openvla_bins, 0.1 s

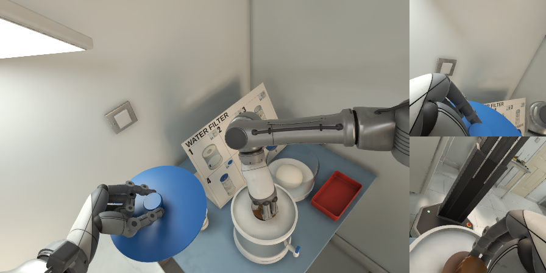R 166 189 707, 14 67 73, 17 71 -68, 30, tips 15 26 134, 26 73 135, 8 72 135, -11 47 60. L -93 118 450, 78 3 62, 48 61 -63, 14, tips 15 -29 133, 16 -72 135, 7 -49 68, -11 -46 60. Base. Camera 889, -14 -66 -74

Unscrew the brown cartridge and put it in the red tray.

126 119 118 128 128 128 38 128 128 128 128 128 128 128 128 128 128 128 128 128 128 128 128 128 128 1 128 128 128 128 128 128 128 128 128 128 128 128 128 128 128
